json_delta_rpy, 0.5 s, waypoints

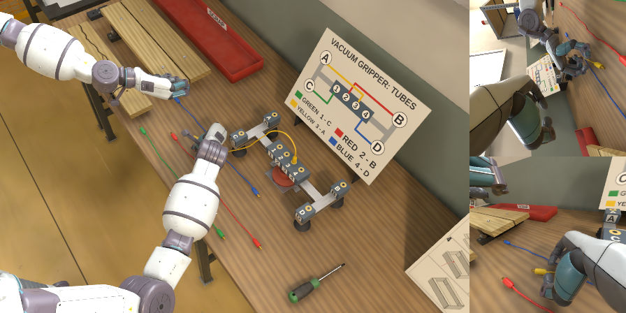R 736 162 20, -19 56 -80, 96 29 -3, 9, tips 24 37 133, 26 79 135, 8 54 93. L 754 293 194, 88 24 -41, -31 95 -10, 9, tips 24 -37 133, 26 -79 136, 8 -54 92. Camera 321 -635 1229, 32 46 -83, 82 -57 0

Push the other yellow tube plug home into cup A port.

{"right": {"position": {"x": -2.2, "y": 9.7, "z": -4.9}, "rotation": {"roll": -0.1, "pitch": -0.1, "yaw": -0.1}, "index": {"index_x": 0.2, "index_y": 0.3, "index_z": 0.4}, "middle": {"middle_x": 0.0, "middle_y": 0.0, "middle_z": 0.1}}, "left": {"position": {"x": -0.1, "y": 0.8, "z": -0.6}, "grip": 0.08, "thumb": {"thumb_x": -0.5, "thumb_y": -0.1, "thumb_z": 0.0}, "index": {"index_x": 0.0, "index_y": 0.1, "index_z": 0.0}, "middle": {"middle_x": 0.0, "middle_y": -0.5, "middle_z": -0.3}}}
